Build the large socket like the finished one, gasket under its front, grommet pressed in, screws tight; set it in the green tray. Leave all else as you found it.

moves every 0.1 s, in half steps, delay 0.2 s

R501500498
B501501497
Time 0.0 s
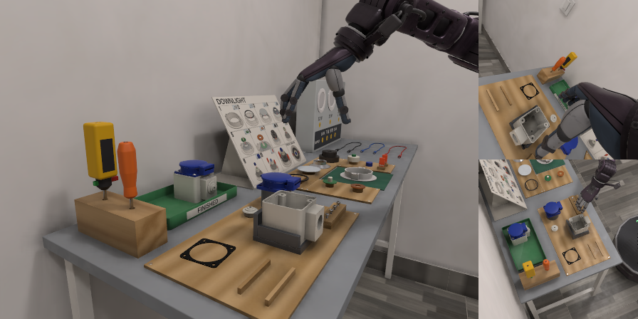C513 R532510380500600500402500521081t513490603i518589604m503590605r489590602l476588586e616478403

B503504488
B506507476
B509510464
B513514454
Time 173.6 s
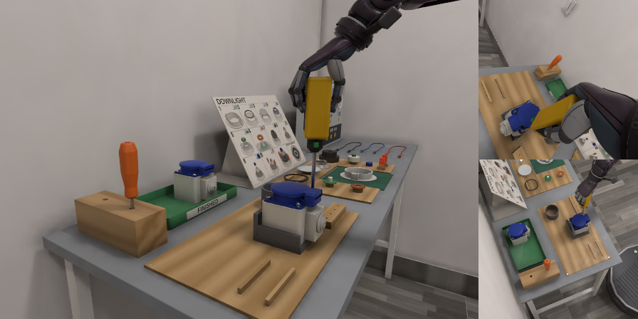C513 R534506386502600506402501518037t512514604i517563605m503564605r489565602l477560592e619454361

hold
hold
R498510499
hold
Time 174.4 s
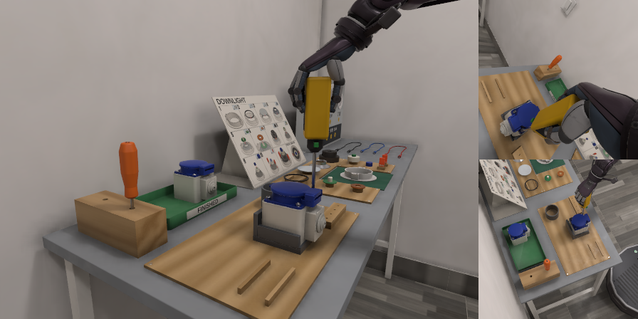C513 R534506386502600506402501518037t512514604i517563605m503564605r489565602l477560592e619454361

hold
hold
hold
hold
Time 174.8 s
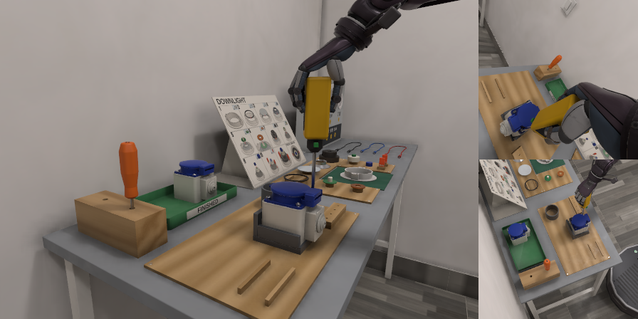C513 R534506386502600506402501518037t512514604i517563605m503564605r489565602l477560592e619454361

hold
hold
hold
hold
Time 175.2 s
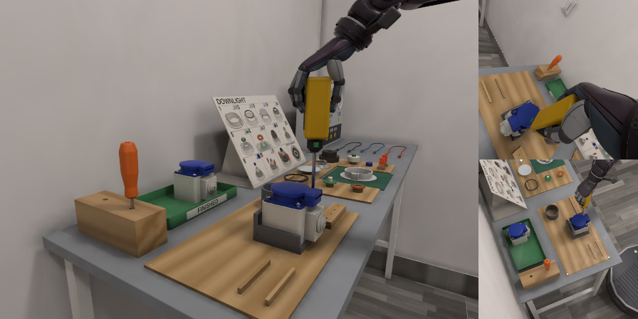C513 R534506386502600506402501518037t512514604i517563605m503564605r489565602l477560592e619454361

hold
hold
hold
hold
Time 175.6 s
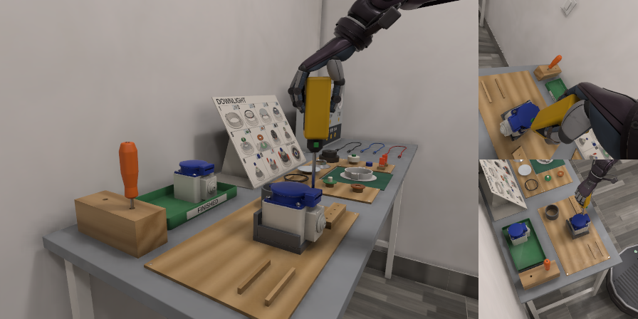C513 R534506386502600506402501518037t512514604i517563605m503564605r489565602l477560592e619454361

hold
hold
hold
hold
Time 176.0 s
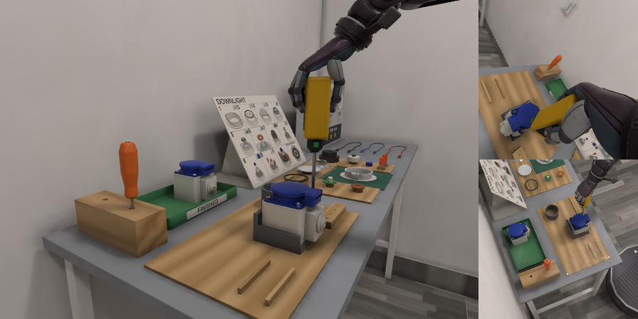C513 R534506386502600506402501518037t512514604i517563605m503564605r489565602l477560592e619454361

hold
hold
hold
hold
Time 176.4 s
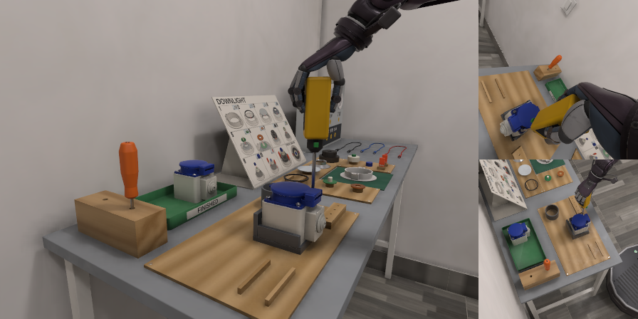C513 R534506386502600506402501518037t512514604i517563605m503564605r489565602l477560592e619454361

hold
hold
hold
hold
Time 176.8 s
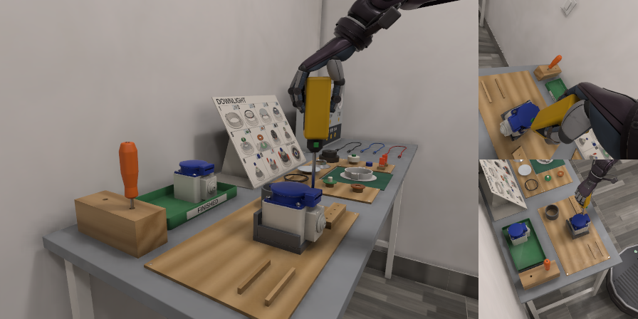C513 R534506386502600506402501518037t512514604i517563605m503564605r489565602l477560592e619454361

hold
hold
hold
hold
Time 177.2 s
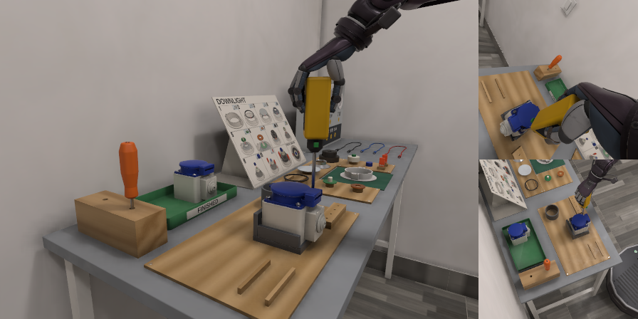C513 R534506386502600506402501518037t512514604i517563605m503564605r489565602l477560592e619454361

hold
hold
Ri499490498m501494499r501496499
hold
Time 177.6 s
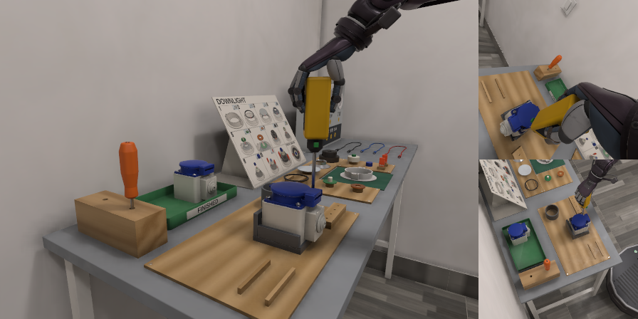C513 R534506386502600506402501518037t512514604i517563605m503564605r489565602l477560592e619454361

hold
hold
hold
hold
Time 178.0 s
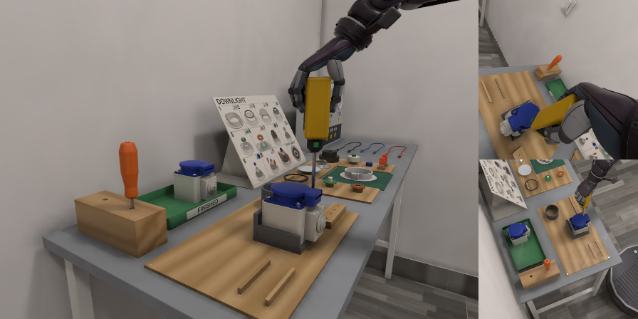C513 R534506386502600506402501518037t512514604i516563605m503565605r489565602l477560592e619454361

hold
hold
hold
hold
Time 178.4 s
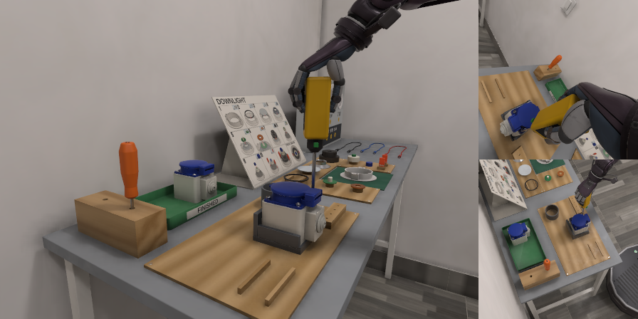C513 R534506386502600506402501518037t512514604i516563605m503565605r489565602l477560592e619454361

hold
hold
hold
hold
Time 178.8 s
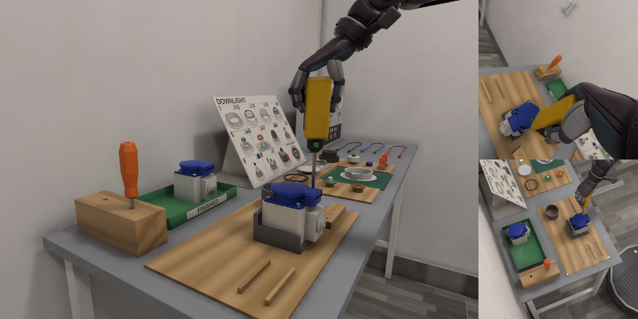C513 R534506386502600506402501518037t512514604i516563605m503565605r489565602l477560592e619454361

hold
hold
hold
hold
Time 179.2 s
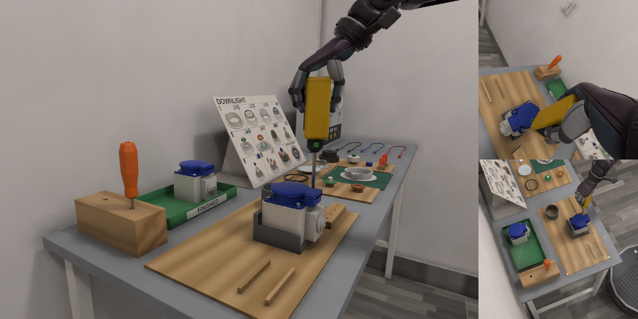C513 R534506386502600506402501518037t512514604i516563605m503565605r489565602l477560592e619454361

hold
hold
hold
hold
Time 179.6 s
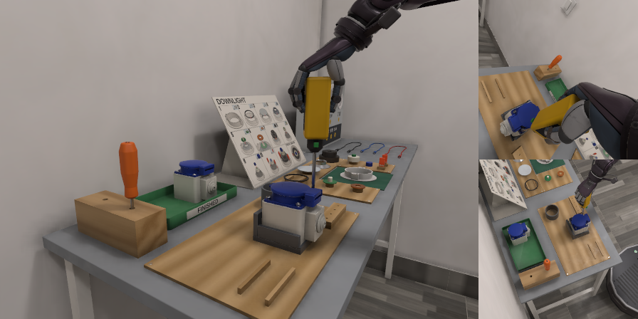C513 R534506386502600506402501518037t512514604i516563605m503565605r489565602l477560592e619454361

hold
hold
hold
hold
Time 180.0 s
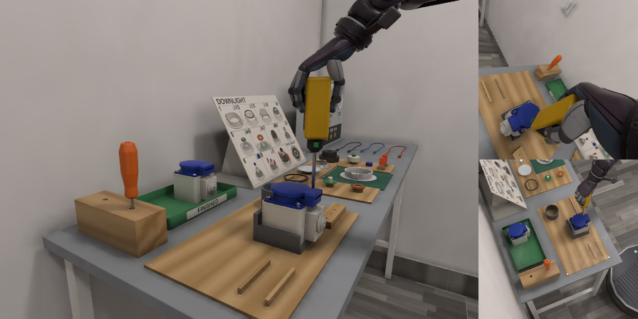C513 R534506386502600506402501518037t512514604i516563605m503565605r489565602l477560592e619454361

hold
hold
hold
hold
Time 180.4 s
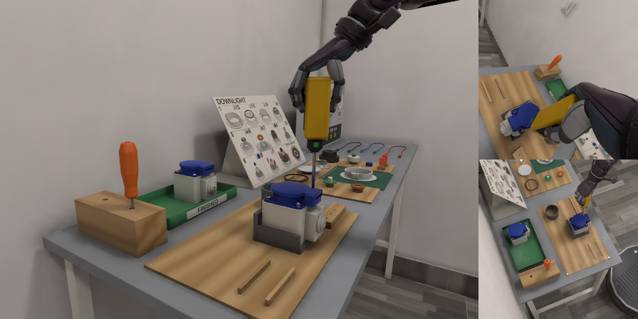C513 R534506386502600506402501518037t512514604i516563605m503565605r489565602l477560592e619454361

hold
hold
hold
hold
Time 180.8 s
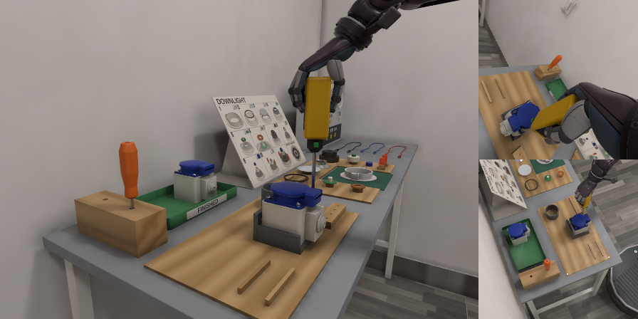C513 R534506386502600506402501518037t512514604i516563605m503565605r489565602l477560592e619454361

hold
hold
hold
Ri501490499m500494500r500497500
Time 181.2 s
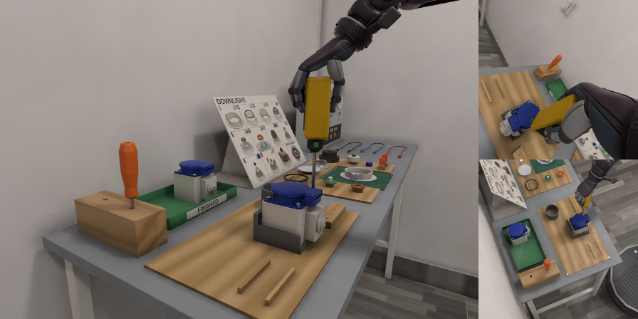C513 R534506386502600506402501518037t512514604i516563605m503565605r489565602l477560592e619454361

hold
hold
hold
hold
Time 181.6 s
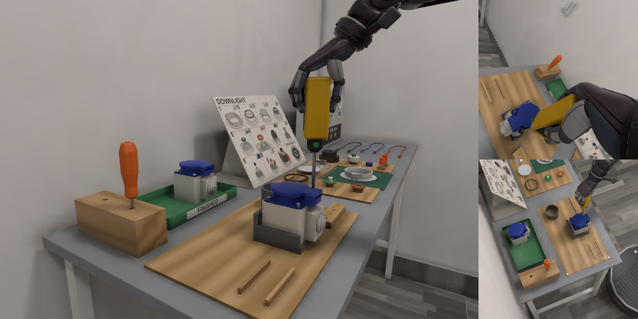C513 R534506386502600506402501518037t512515604i517564605m503565606r489566602l477560592e619454361

hold
hold
hold
hold
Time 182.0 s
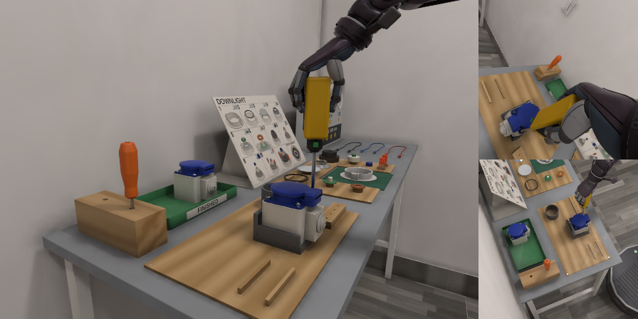C513 R534506386502600506402501518037t512515604i517564605m503565606r489566602l477560592e619454361

hold
hold
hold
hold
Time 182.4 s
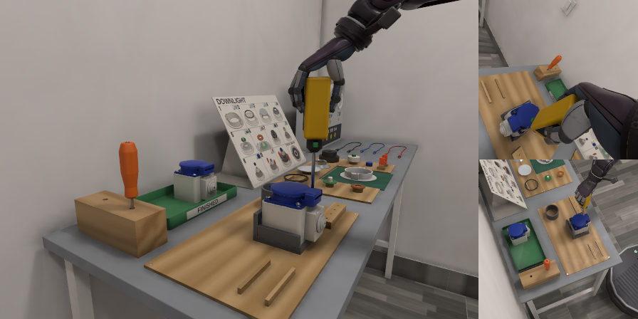C513 R534506386502600506402501518037t512515604i517564605m503565606r489566602l477560592e619454361

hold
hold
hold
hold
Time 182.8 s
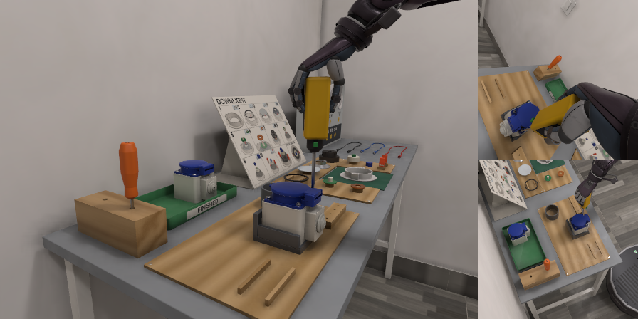C513 R534506386502600506402501518037t512515604i517564605m503565606r489566602l477560592e619454361

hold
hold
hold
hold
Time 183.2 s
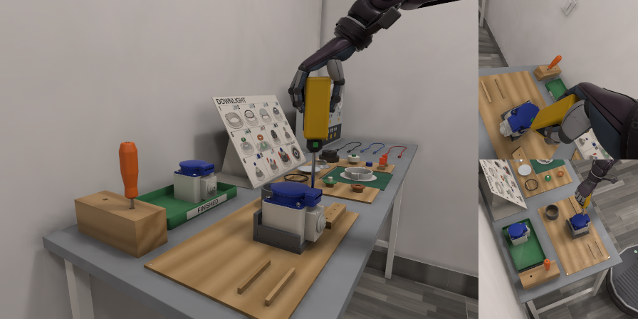C513 R534506386502600506402501518037t512515604i517564605m503565606r489566602l477560592e619454361

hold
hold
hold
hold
